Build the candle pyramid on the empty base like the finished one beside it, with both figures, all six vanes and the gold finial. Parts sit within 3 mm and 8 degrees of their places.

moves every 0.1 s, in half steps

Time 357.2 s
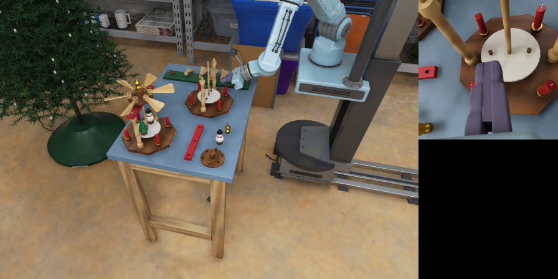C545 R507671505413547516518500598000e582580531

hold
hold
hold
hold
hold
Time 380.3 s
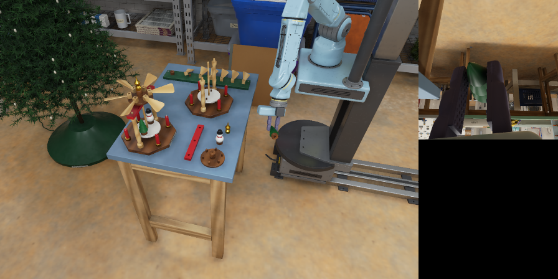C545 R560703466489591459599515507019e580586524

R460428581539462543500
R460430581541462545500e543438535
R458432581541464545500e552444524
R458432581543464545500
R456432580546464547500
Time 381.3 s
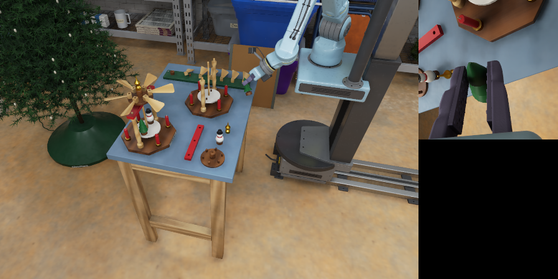C545 R529672503427568509540531586019e599569528

R398504510557480542500
R406510505551482538500
R414514504543486533500
R426522506526490520500
R440528508513496509500
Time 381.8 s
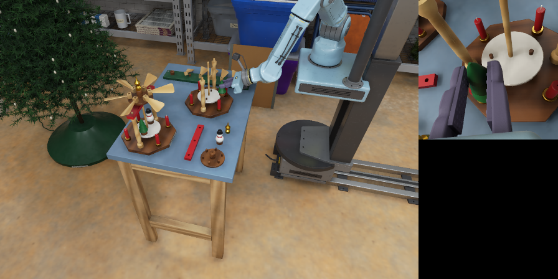C545 R505675505409537520521501598019e592587512

R453528510
R466524505
R482514505
hold
hold
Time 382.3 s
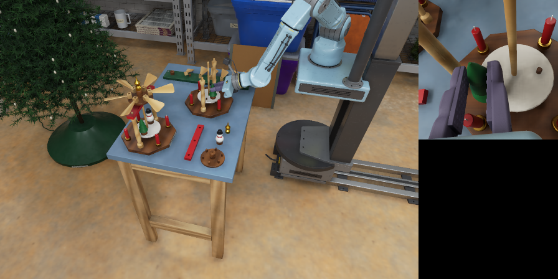C545 R497679507409535520521500598019e587594511

hold
R482502503
R465502509498500498500
R463506511
R475508508
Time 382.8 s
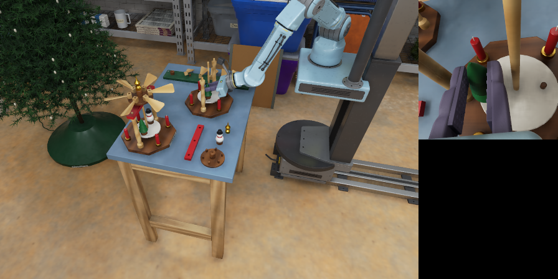C545 R491680508409536520522500598019e583595513

R486506503
hold
hold
hold
R500502500
R500506500
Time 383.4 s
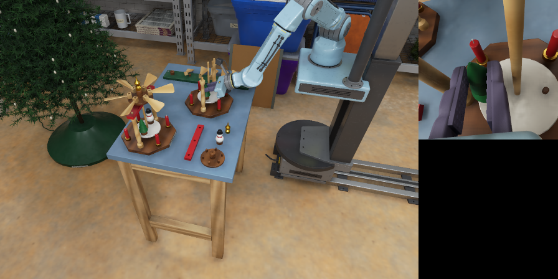C545 R490681509409536520521501598019e582596513

R500508500
R500510500
R500510500
R500508500
R500508500
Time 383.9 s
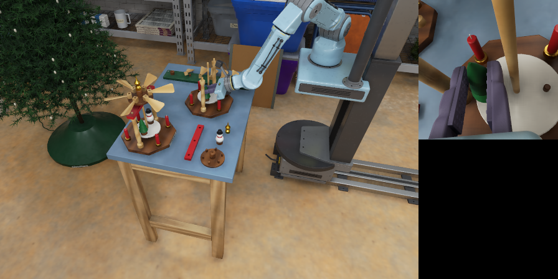C545 R490683509409536520521500598019e581598512

R500508500
R500500500
hold
hold
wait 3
R500500500500500500510
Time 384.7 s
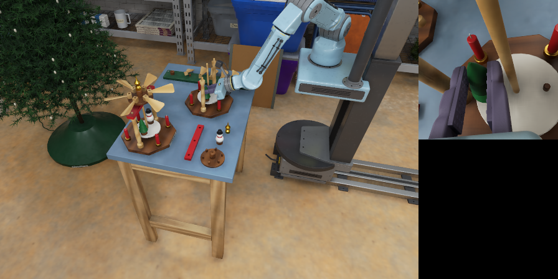C545 R490684509409536520521501598019e581598512

R502500500500500498507
hold
R500500500
hold
hold
R514490499
